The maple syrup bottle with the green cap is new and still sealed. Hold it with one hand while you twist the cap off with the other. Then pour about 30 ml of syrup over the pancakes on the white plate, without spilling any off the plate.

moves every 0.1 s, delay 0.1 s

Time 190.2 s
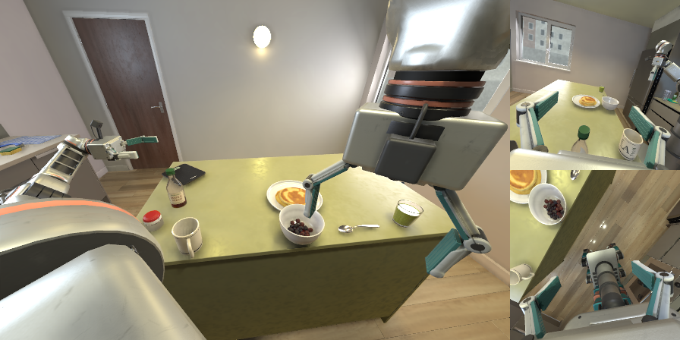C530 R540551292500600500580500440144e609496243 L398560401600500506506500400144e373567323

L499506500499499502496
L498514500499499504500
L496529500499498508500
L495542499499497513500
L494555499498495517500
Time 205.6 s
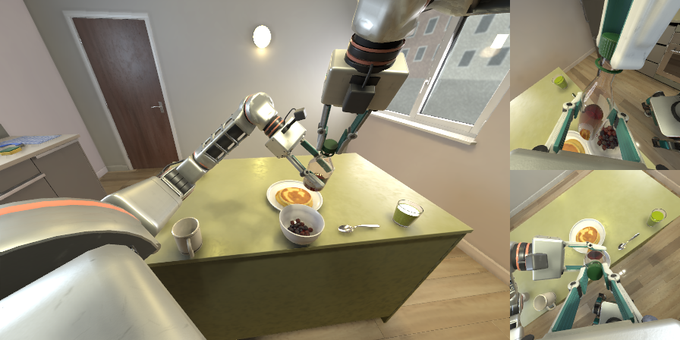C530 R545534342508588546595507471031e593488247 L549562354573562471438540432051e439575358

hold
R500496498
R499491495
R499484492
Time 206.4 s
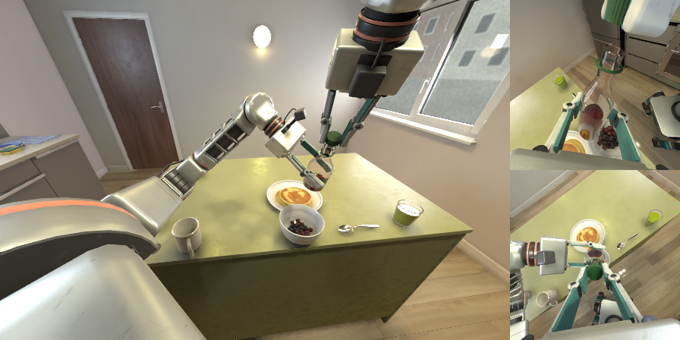C530 R544527338508589546595507470031e592485244 L549562355573563472439541432051e439575358

R508518504498510505500 L501513531504495503500
R514536510497515508500 L501519544505493504500
R518550515497519510500 L501523554507491505500
R521559518496522512500 L501525562508489505500
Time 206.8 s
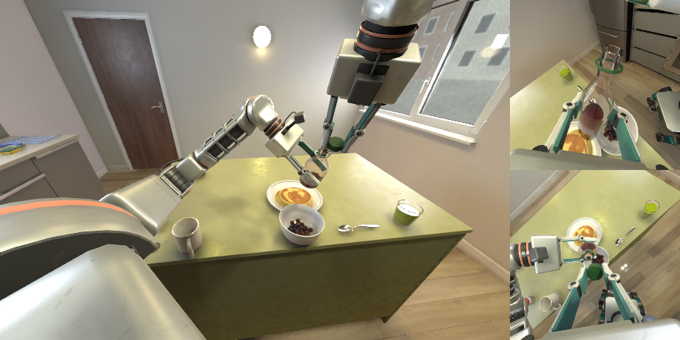C530 R548536340507590542589513457031e595489247 L550568367572567480442541430051e438573359

R522564519496524513500 L501526564508488506500
R523566520495525512500e516541523 L501526565508488506500e507496502
R522567519495526512500 L501527565508488506500
R523567520495526511500 L501527565509488505500
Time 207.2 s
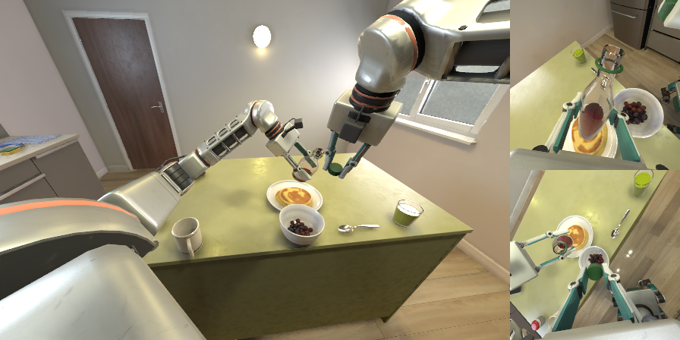C530 R555556347505593535572521434031e599502254 L550577388569572494448544427051e439571359

R522567520495526510500 L501527566509488505500
R523566520495526510500 L501526565509488505500
R523566519495526509500 L501526565509488505500
R524566520495527509500 L501527565509487505500
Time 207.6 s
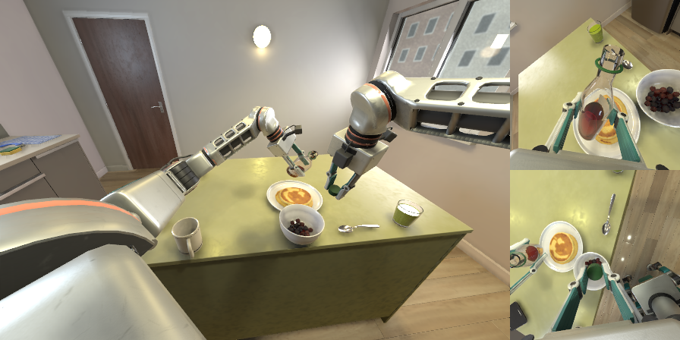C530 R561575352504596529550523417031e601512259 L550585407565576507454547425051e443570360

R523567520495527508500 L501526565509487505500
R522566519495527508500 L501526565509487505500
R521564518496525507500 L501526565509488505500
R519560516496522505500 L502526565509488505500
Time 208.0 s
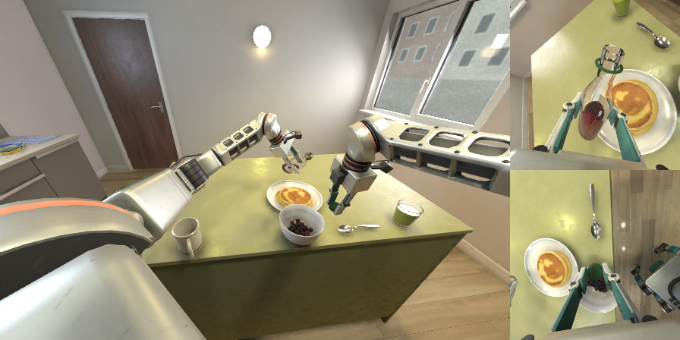C530 R570599360502598521517520404031e598530267 L550595430558578524463552423051e453568360

R515555514497518504500 L502525563509488504500
R510548511498512502500 L502522556508489504500
R506542508499507501500 L501518548508491503500
R503537505 L501512535506493503500
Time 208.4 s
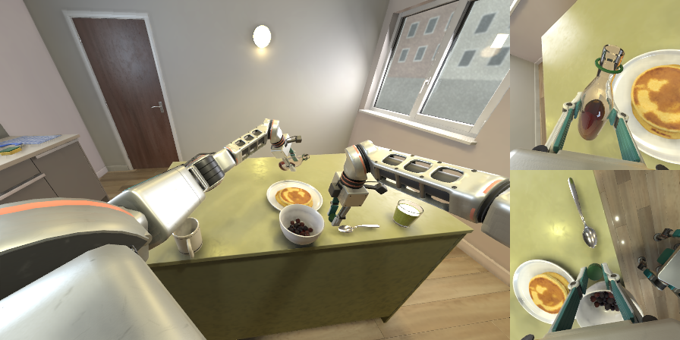C530 R574616364501599517500517401031e592542271 L551603449551578537469556423051e466564359

R502534504500502500500 L501508523505495502500
R501530503 L501504512
R500525503
R500518501
